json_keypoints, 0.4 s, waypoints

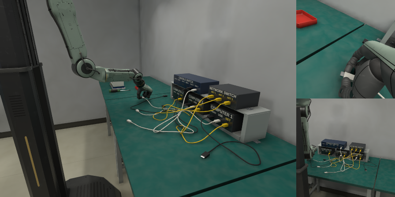R 533 285 817, -15 33 -93, 94 35 -3, 2, tips 21 41 128, 25 71 131, 8 54 75, -14 52 67. Base. Camera 207 -922 1211, 28 91 -30, 95 -30 -2
{"arm": {"points": [550.7, 245.1, 928.4, 522.1, 280.8, 816.9, 542.9, 288.5, 816.3], "thumb": [20.6, 41.4, 128.2], "index": [24.8, 70.8, 131.3], "middle": [8.1, 54.5, 75.3], "ring": [-13.8, 52.0, 66.7]}, "base": [0.0, 0.0, 0.000]}

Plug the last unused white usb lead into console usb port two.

{"arm": {"points": [550.5, 243.5, 910.4, 523.3, 278.2, 798.3, 541.9, 285.4, 797.8], "thumb": [21.6, 48.4, 125.2], "index": [25.8, 64.0, 127.9], "middle": [8.2, 54.5, 75.2], "ring": [-13.8, 52.0, 66.6]}}
